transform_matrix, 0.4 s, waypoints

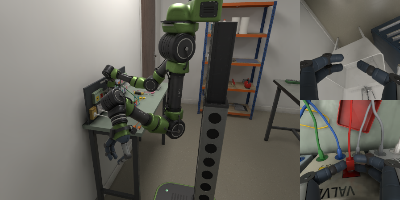R 664 -286 979, 11 6 -99, -4 100 6, 13, tips 0 -15 128, 12 15 130, -12 15 131. L 253 521 1052, 9 28 -96, -85 52 7, 27, tips 0 22 129, 12 -21 131, -12 -21 130. Base. Camera -25 1064 1544, 24 -90 -37, -97 -25 0
right matrix: -0.993 -0.039 0.108 0.664 -0.032 0.997 0.065 -0.286 -0.111 0.061 -0.992 0.979; gripper: 0.013; thumb: 0.000 -0.015 0.128; index: 0.012 0.015 0.130; middle: -0.012 0.015 0.131
left matrix: -0.515 -0.853 0.090 0.253 -0.808 0.518 0.280 0.521 -0.286 0.071 -0.956 1.052; gripper: 0.027; thumb: 0.000 0.022 0.129; index: 0.012 -0.021 0.131; middle: -0.012 -0.021 0.130
base: 0.000 0.000 0.000

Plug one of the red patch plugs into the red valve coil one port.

right matrix: -0.992 -0.040 0.119 0.663 -0.035 0.998 0.043 -0.285 -0.121 0.038 -0.992 0.977; gripper: 0.024; thumb: 0.000 -0.021 0.129; index: 0.012 0.020 0.130; middle: -0.012 0.020 0.131
left matrix: -0.515 -0.853 0.090 0.254 -0.808 0.518 0.280 0.521 -0.285 0.071 -0.956 1.052; thumb: 0.000 0.023 0.130; index: 0.012 -0.022 0.131; middle: -0.012 -0.022 0.131
